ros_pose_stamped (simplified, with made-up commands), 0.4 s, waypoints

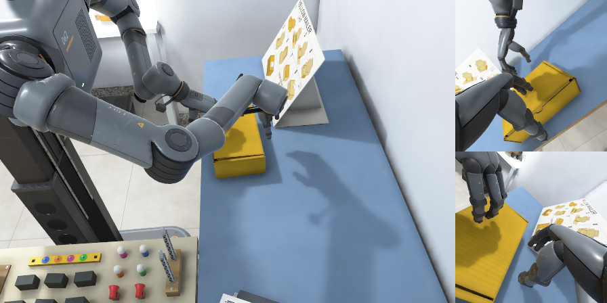R 561 75 118, 7 0 -100, 5 100 0, 60, tips 17 9 123, 27 85 125, 6 85 125, -16 84 121. L 376 101 111, 6 -1 -100, -99 8 -6, 89, tips 17 5 124, 28 -98 125, 6 -102 125, -17 -99 121. Base. Camera 455 -792 932, -2 69 -72, 100 -5 -8
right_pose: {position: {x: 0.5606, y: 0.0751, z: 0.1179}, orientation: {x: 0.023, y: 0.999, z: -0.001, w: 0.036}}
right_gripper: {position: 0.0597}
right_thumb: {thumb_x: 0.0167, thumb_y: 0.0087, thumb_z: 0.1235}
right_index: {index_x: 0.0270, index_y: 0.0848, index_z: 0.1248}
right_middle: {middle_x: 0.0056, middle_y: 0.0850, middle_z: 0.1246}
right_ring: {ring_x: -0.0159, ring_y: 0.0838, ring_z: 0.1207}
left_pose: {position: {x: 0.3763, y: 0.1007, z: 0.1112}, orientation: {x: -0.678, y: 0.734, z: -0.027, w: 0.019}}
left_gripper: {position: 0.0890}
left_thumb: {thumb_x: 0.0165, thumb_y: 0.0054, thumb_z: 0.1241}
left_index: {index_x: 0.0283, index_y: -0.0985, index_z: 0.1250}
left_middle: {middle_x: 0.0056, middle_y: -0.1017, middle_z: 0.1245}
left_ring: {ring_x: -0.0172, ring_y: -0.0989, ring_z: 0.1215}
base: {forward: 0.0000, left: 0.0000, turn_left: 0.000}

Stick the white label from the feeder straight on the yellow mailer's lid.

right_pose: {position: {x: 0.5602, y: 0.0595, z: 0.1433}, orientation: {x: 0.022, y: 0.999, z: -0.002, w: 0.034}}
right_gripper: {position: 0.0422}
right_thumb: {thumb_x: 0.0167, thumb_y: 0.0157, thumb_z: 0.1235}
right_index: {index_x: 0.0265, index_y: 0.0758, index_z: 0.1248}
right_middle: {middle_x: 0.0056, middle_y: 0.0761, middle_z: 0.1246}
right_ring: {ring_x: -0.0156, ring_y: 0.0761, ring_z: 0.1207}
left_pose: {position: {x: 0.3526, y: 0.0987, z: 0.0854}, orientation: {x: -0.678, y: 0.734, z: -0.027, w: 0.020}}
left_gripper: {position: 0.0876}
left_thumb: {thumb_x: 0.0166, thumb_y: 0.0046, thumb_z: 0.1240}
left_index: {index_x: 0.0285, index_y: -0.0984, index_z: 0.1250}
left_middle: {middle_x: 0.0056, middle_y: -0.0987, middle_z: 0.1245}
left_ring: {ring_x: -0.0171, ring_y: -0.0991, ring_z: 0.1214}
